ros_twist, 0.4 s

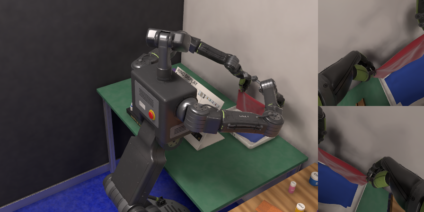R 631 -115 192, 0 10 -99, 100 4 0, 0, tips 17 39 124, 22 53 124, 4 50 121, -12 55 122, -27 57 109. L 632 91 190, 0 3 -100, -100 7 0, 0, tips 18 -39 125, 21 -53 124, 4 -50 122, -13 -55 122, -28 -57 109. Base. Camera -722 -1112 1347, 44 68 -59, 84 -54 1

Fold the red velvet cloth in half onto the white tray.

right_twist: {linear: {x: 0.000, y: 0.000, z: 0.000}, angular: {x: 0.00, y: 0.00, z: 0.00}}
right_gripper: {position: 0.000}
right_thumb: {thumb_x: 0.000, thumb_y: 0.000, thumb_z: 0.000}
right_index: {index_x: 0.000, index_y: 0.000, index_z: 0.000}
right_middle: {middle_x: 0.000, middle_y: 0.000, middle_z: 0.000}
right_ring: {ring_x: 0.000, ring_y: 0.000, ring_z: 0.000}
right_little: {little_x: 0.000, little_y: 0.000, little_z: 0.000}
left_twist: {linear: {x: 0.000, y: 0.000, z: 0.000}, angular: {x: 0.00, y: 0.00, z: 0.00}}
left_gripper: {position: 0.000}
left_thumb: {thumb_x: 0.000, thumb_y: 0.000, thumb_z: 0.000}
left_index: {index_x: 0.000, index_y: 0.000, index_z: 0.000}
left_middle: {middle_x: 0.000, middle_y: 0.000, middle_z: 0.000}
left_ring: {ring_x: 0.000, ring_y: 0.000, ring_z: 0.000}
left_little: {little_x: 0.000, little_y: 0.000, little_z: 0.000}
cmd_vel: {linear: {x: 0.000, y: 0.000}, angular: {z: 0.000}}
